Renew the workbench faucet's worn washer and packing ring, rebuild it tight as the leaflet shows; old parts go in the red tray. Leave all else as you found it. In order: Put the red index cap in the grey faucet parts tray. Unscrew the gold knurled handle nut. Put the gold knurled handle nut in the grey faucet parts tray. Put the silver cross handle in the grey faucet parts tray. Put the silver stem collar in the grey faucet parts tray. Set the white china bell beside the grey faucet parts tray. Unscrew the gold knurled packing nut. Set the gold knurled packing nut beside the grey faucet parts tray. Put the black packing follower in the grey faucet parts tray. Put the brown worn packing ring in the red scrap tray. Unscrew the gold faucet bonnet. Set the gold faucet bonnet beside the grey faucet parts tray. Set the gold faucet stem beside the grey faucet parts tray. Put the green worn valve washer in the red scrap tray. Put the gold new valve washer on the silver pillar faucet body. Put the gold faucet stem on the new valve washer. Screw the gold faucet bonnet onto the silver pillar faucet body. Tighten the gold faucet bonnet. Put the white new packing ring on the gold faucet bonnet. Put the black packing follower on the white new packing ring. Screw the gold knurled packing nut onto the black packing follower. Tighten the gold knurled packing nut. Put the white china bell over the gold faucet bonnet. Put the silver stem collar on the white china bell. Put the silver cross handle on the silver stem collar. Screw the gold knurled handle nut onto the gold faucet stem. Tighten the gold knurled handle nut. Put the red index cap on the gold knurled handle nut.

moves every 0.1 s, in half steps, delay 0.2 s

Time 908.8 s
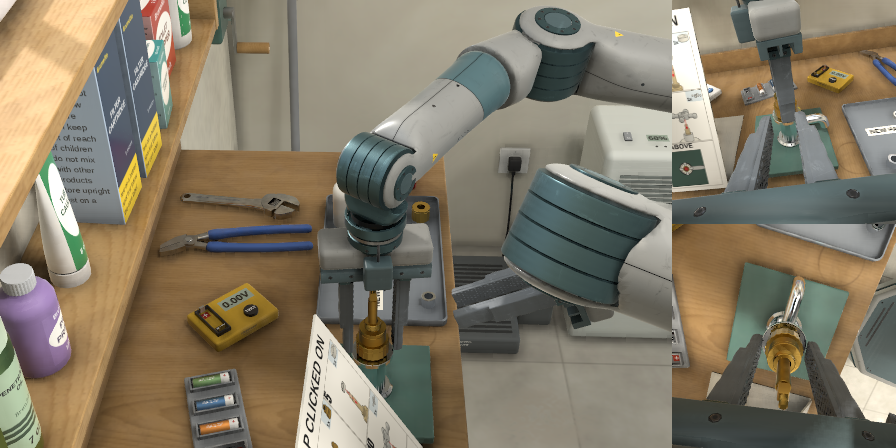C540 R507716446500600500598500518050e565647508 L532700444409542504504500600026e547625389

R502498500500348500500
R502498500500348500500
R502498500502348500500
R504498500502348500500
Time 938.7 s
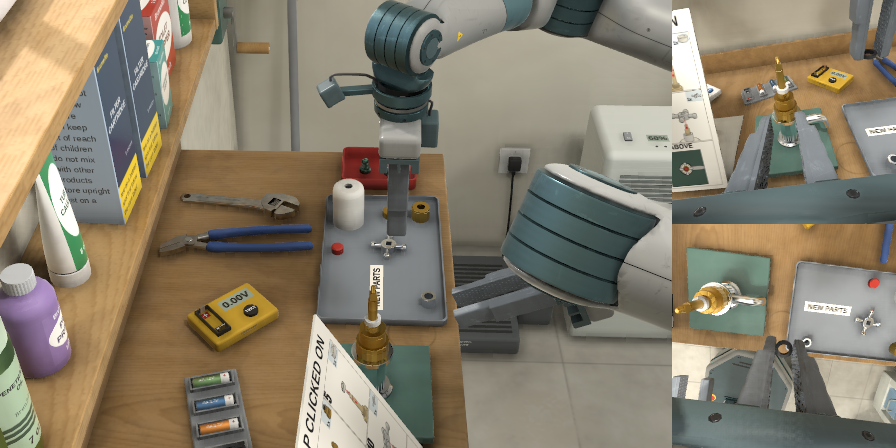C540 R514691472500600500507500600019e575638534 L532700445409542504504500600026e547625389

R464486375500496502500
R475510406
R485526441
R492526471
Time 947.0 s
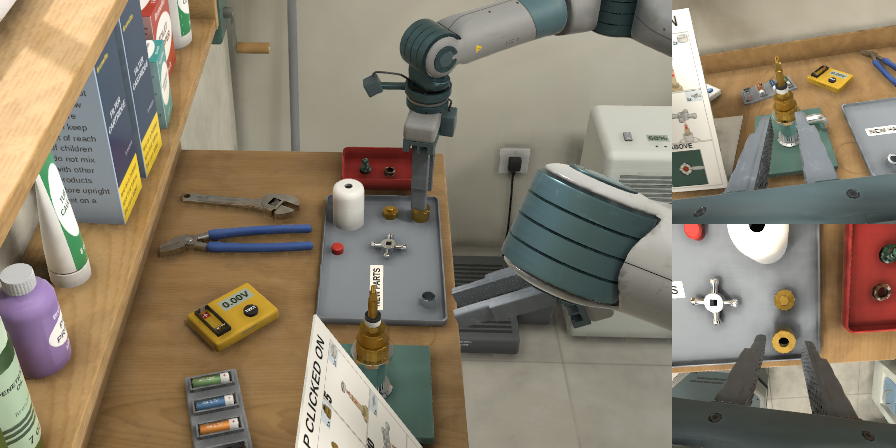C540 R530730541500600500526500597042e608660576 L532700445409542504504500600026e547625389

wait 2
R502496496
R500496494
hold
R500496496
hold
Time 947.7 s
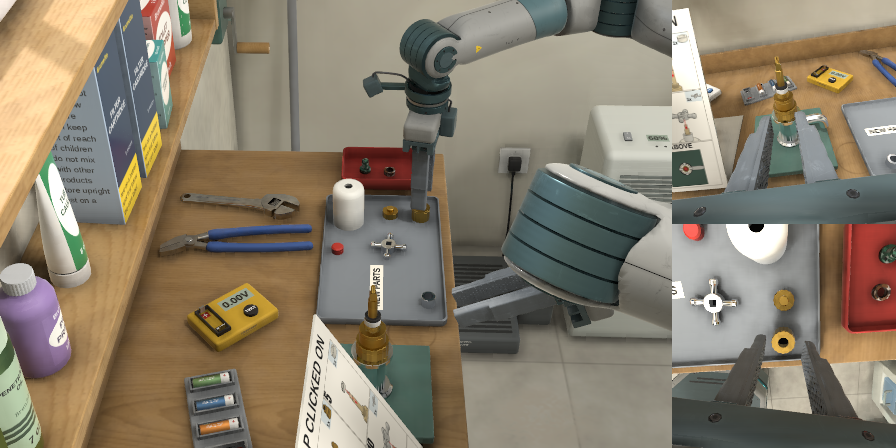C540 R530730541500600500526500597042e608660576 L532700445409542504504500600026e547625389

hold
R502514498
R502530498
R502544498
R502546498
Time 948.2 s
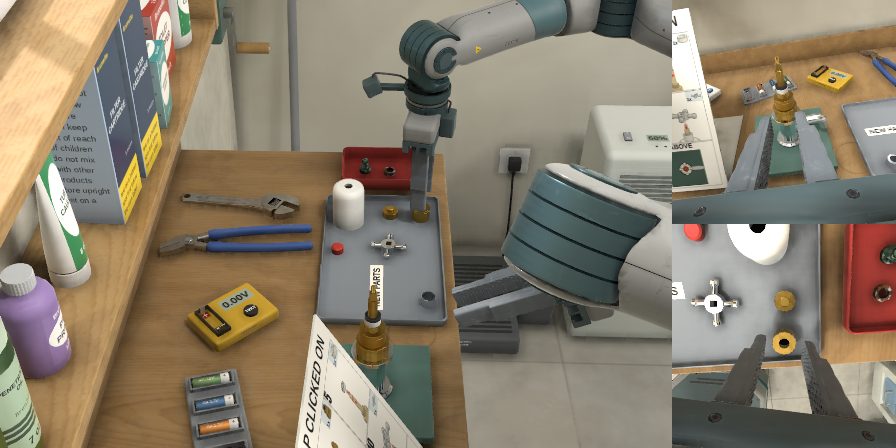C540 R530731540500600500526500597042e607660576 L532700445409542504504500600026e547625389

R502536498
R502524498
hold
hold
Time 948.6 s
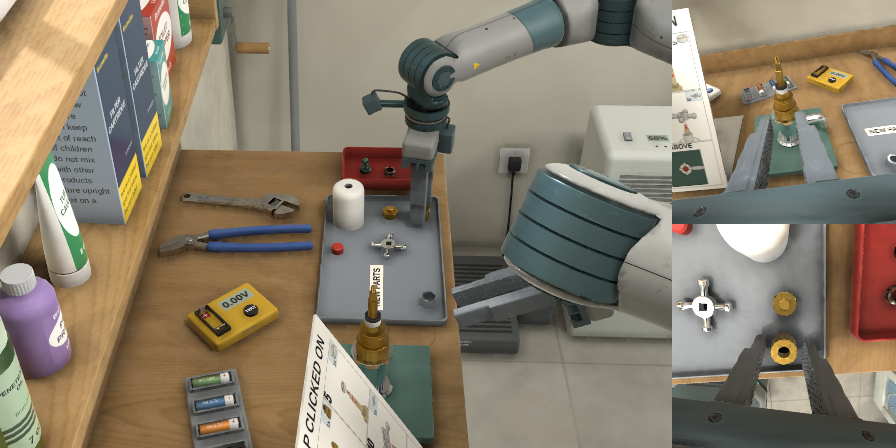C540 R530738541500600500526500597042e607664576 L532700445409542504504500600026e547625389

hold
R500498498500502500460
R500498498500502500460
R500498498500500500471
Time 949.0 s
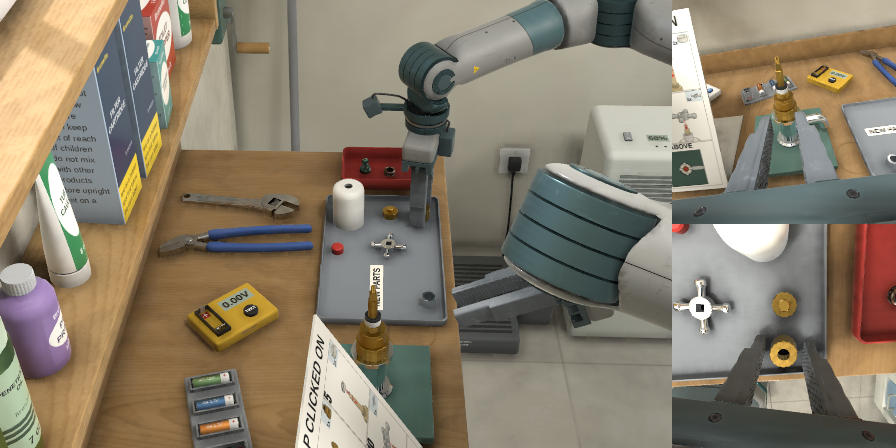C540 R530739541500600500526500597040e607664576 L532700445409542504504500600026e547625389

hold
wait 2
R502472496e494482498
R501446490
R495416467
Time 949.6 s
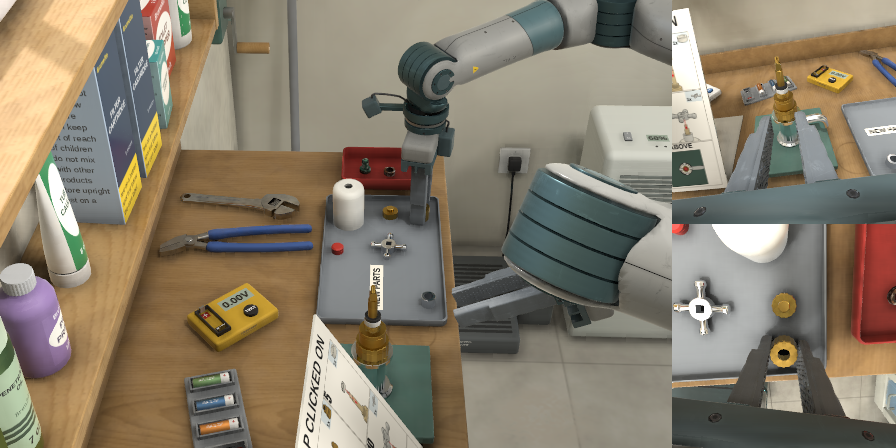C540 R530739541500600500526500596029e607664576 L532700445409542504504500600026e547625389

R489402441500498500500
R481398414502494500500
R478400396502492498500
R475404384500492498500
